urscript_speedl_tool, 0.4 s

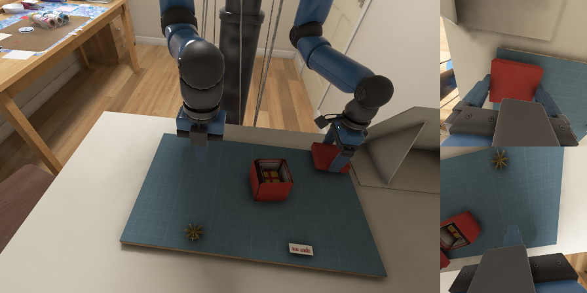R -19 397 342, 0 100 0, -99 0 11, 0. L 370 484 435, 0 100 0, -12 0 -99, 91. Base. Camera 537, 5 73 68, 100 -6 0

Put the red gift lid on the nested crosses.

speedl(in_tool([0.000, 0.000, 0.000, 0.00, 0.00, 0.00]), a=5) # right
rq_move(255) # right
speedl(in_tool([-0.116, 0.129, -0.150, 0.05, 0.08, 1.19]), a=5) # left
rq_move(15) # left
set_base([0.000, 0.000, 0.000])
